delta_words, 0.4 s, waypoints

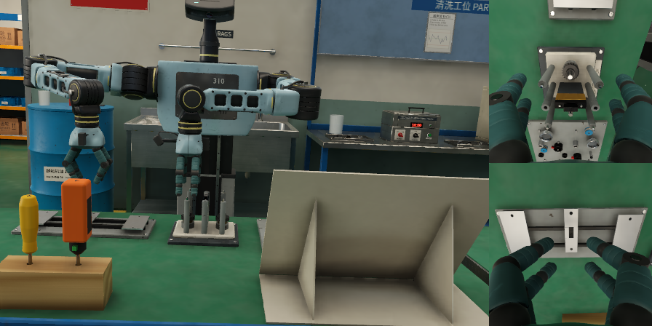R -397 289 1160, 0 100 0, 100 0 3, 39, tips 18 -28 131, 19 27 131, -19 27 131, -19 -27 131. L -129 288 1130, 0 100 0, -4 0 100, 109, tips 19 63 132, 19 -62 132, -19 -62 132, -19 62 132. Base. Camera 415, 1 19 98, 100 -5 0

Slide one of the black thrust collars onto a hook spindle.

R right 0 open 1t500500500i500501500m500501500r500500500 L right 7 up 3 near 2 ccw 2 close 15t500491499i500509499m500509499r500491499 B500500500
